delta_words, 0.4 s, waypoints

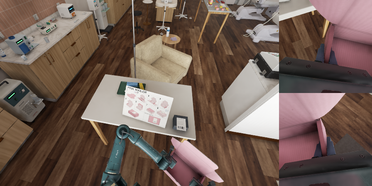R 386 1009 84, 39 84 38, 70 0 -71, 9. L 223 1009 246, 39 83 39, 70 1 -72, 9. Base. Camera 1929, 0 76 64, 100 0 0

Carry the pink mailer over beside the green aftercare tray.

R right 0 ccw 1 close 2 L right 0 tipaway 0 close 2 B495512491
